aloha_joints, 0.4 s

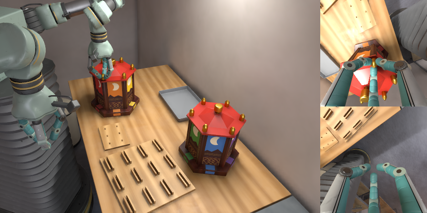R joints 117 50 -101 98 -113 122 -61, 480 -297 280, 0 0 -100, -40 -92 0, 17, tips 0 -17 146, 14 8 147, -14 9 146. L joints 107 39 -94 122 -110 107 -89, 400 149 206, 0 0 -100, -74 -68 0, 10, tips 0 14 145, 11 -6 145, -11 -6 145. Torso joints 352. Base. Camera 849 -642 713, -20 78 -60, 96 28 4
[1.870, 0.676, -1.643, 2.130, -1.913, 1.875, -1.555, 0.07, 0.000, 0.014, 0.145, 0.011, -0.006, 0.145, -0.011, -0.006, 0.145, 2.050, 0.879, -1.754, 1.715, -1.978, 2.124, -1.064, 0.12, 0.000, -0.017, 0.146, 0.014, 0.008, 0.147, -0.014, 0.009, 0.146, 0.352, 0.000, 0.000, 0.000]

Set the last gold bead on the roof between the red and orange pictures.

[1.870, 0.676, -1.643, 2.130, -1.912, 1.875, -1.555, 0.11, 0.000, 0.018, 0.145, 0.013, -0.008, 0.146, -0.014, -0.008, 0.145, 2.050, 0.879, -1.754, 1.715, -1.978, 2.124, -1.064, 0.12, 0.000, -0.017, 0.146, 0.014, 0.008, 0.147, -0.014, 0.009, 0.146, 0.352, 0.000, 0.000, 0.000]
